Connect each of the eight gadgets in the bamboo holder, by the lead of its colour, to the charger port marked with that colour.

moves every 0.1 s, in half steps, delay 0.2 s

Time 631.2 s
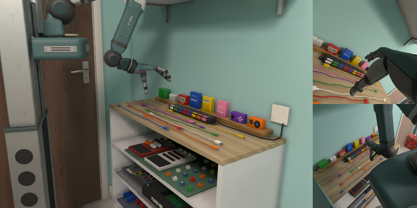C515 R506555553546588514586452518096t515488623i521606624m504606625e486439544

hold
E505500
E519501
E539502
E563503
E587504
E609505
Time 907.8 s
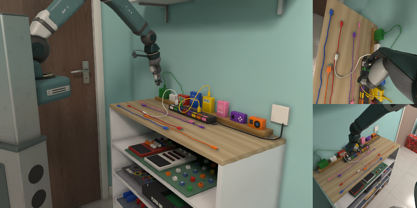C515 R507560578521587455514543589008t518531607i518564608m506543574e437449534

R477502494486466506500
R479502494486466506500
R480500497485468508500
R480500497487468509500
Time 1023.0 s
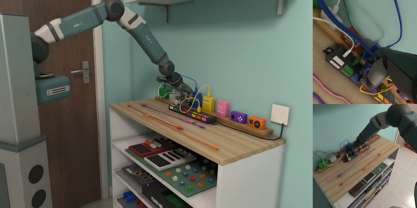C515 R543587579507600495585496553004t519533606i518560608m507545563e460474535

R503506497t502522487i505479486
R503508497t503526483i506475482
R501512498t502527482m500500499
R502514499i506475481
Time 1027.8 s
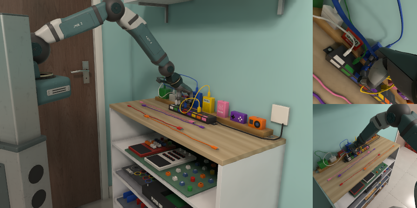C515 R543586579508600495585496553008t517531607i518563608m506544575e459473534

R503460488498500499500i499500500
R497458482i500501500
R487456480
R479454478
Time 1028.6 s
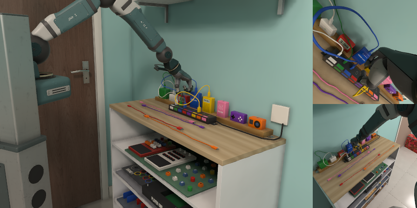C515 R539570573508599494585496553008t517531607i518564608m506543574e453460529

hold
hold
hold
hold
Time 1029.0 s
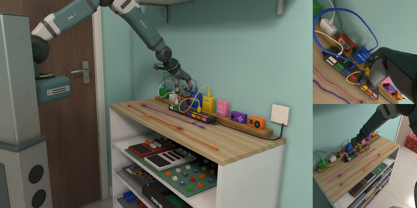C515 R539570573508599494585496553008t517531607i518564608m506543574e453461529

hold
R474492474496498499500t500498500i500501500
R448484448494496498500
R445482431493498496500
R458490422493500496500
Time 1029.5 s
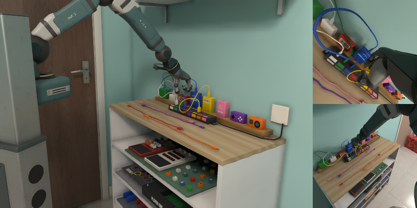C515 R536570569509599492584497554009t517530607i518564608m506543574e449456527

R477502413492504498500
R493508407492506498500
R502512403492508498500
R507514402492508498500
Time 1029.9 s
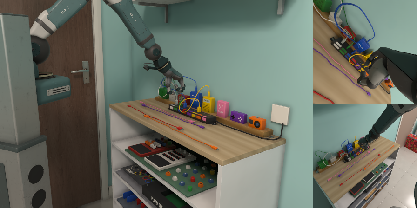C515 R528568552512598487585497553010t517529607i518565608m506543574e446449519

R507516402492508498500
R505518406492508500500
R505528414490506499500
R505540424490504497500
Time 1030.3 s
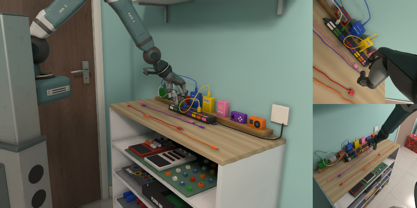C515 R529571531513597481588498548010t517529607i518565608m506543574e448449512

R504554447492500498500
R502560469494498498500
R502542486496498499500
hold
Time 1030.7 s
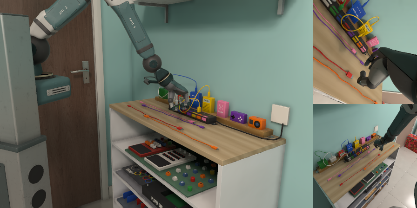C515 R530581518513596475589500546010t517529607i518565608m506543574e454455509

hold
hold
hold
R498522499
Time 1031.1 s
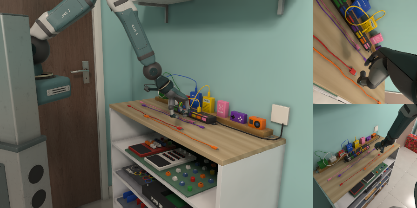C515 R530584517514596474588500547010t517529607i518565608m506543574e455457508

R496542499
R498548499502502501500
R498540499
R498530499
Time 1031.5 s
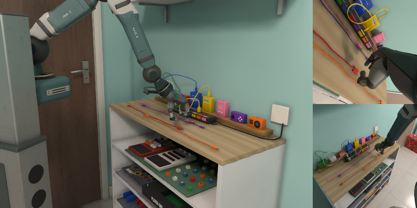C515 R530590517514596474588500547010t517529607i518565608m506543574e459461509

R498518499
R500512500
R499512502
hold
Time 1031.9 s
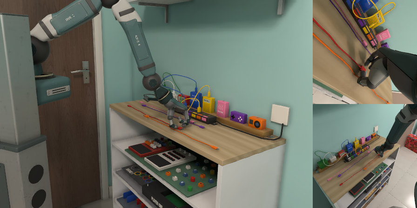C515 R530596517513596475589500546010t517529607i518565608m506543574e462465509

hold
hold
Rt500505500i500496501
hold
Ri500495500
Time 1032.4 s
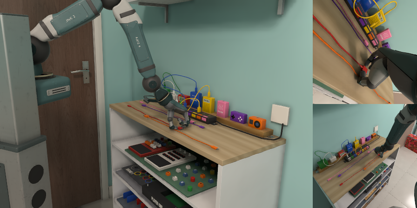C515 R530597517513596475589500546009t517529607i518564608m506543574e462465509

Ri501495500
Rt500499499i500498499
Rt501502498i501495498m500500498
Rt501506496i501493496m500500497
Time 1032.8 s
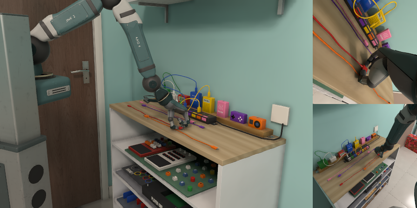C515 R530597517513596475589500546005t517532607i518561608m506543574e462465509

Rt501507497i501493497m500500497
Ri501493497m500500497
Rm500500497
Rm500500497
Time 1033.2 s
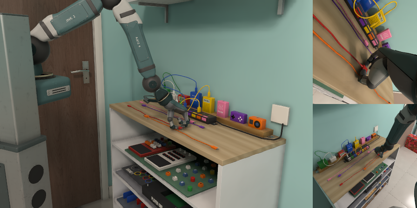C515 R530597517513596475589500546004t518533606i518560607m506543571e462465509

Rm500500497
hold
R501498498m500500497
R501490498
R501482498t500505498i501494497m500500497
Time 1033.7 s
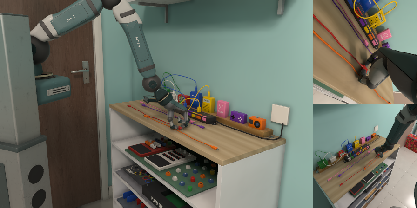C515 R530597517513596475589500546004t518533606i518560608m506543567e462465509

R500480500t500503499i501496498m500501498
R500486500t500502499
R500494500m500501500
hold
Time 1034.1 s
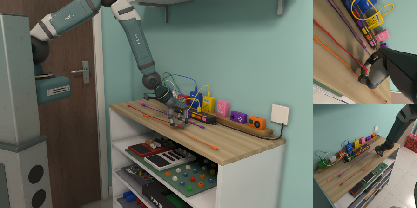C515 R530593517513596475589500546004t518533606i518560608m506544564e460463509

Rm500500501
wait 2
R512470501
R530444504501502502500
R551444512
R565462520504502501500
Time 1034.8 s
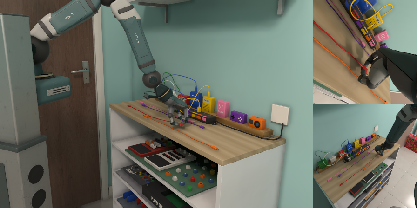C515 R532589517513596475589500546004t518533606i518560608m506544565e458460509

R575474527
R577478530502500501500
R576484534502498501500
R575492536
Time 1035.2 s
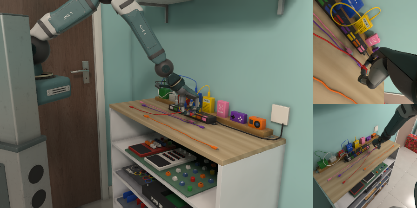C515 R546581522511597477589500545004t518533606i518560608m506544565e460463510

R577502536502498501500
R571510536
R543508524502500499500t500503499
Rt500504498i501495497m500501499
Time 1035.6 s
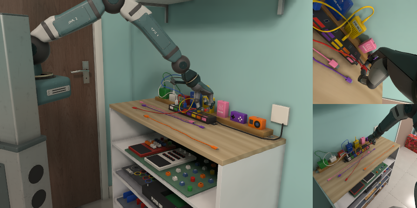C515 R562580529510597478589501546004t518533606i518560608m506544565e466474513

Rt500503499i500495498
Rt500502499i500496498
hold
Rm500499501
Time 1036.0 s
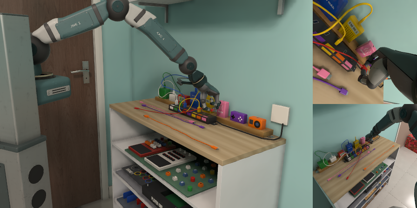C515 R565581531511597479589500546005t518533606i518560608m506545564e467475514

hold
hold
R501516498
R501530498
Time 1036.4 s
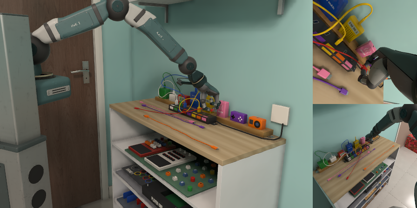C515 R565581531511597479589500546004t518533606i518560608m506544565e467475514

R500534500
R500530500
R500522500
R500516500
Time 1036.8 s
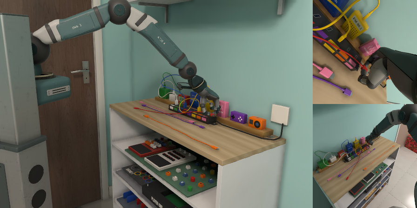C515 R566587531511597479589500546004t518533606i518560608m506544565e469479514

hold
R500502500
hold
hold
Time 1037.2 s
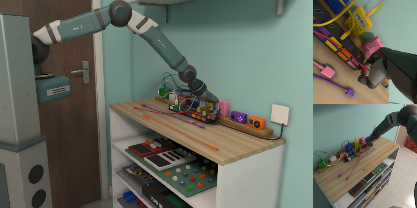C515 R566589531511597479589500546004t518533606i518560608m506544565e469481514

R500504500
R500508500t500501499i501497498m500500501
R501510498m500500502
R501512498
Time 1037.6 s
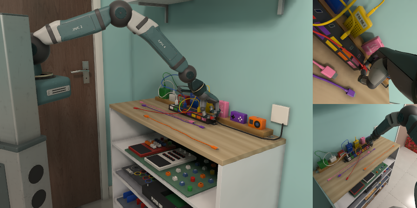C515 R566590531511597479589500546004t518533606i518560608m506544565e470481514

R501512498
R498512499t500502500
R498510499t500501500i500497499
R498508501
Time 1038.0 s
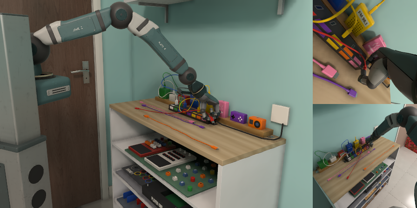C515 R566592531511597479589500546004t518533606i519560607m506544566e470483514

R500506500m500500501
hold
R500500500
hold
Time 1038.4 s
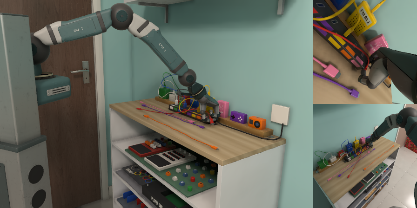C515 R566594531511597479589500546004t518533606i518560608m506544567e470483514

hold
hold
R501498498t501502499
Rt501503499i501496499m500500499
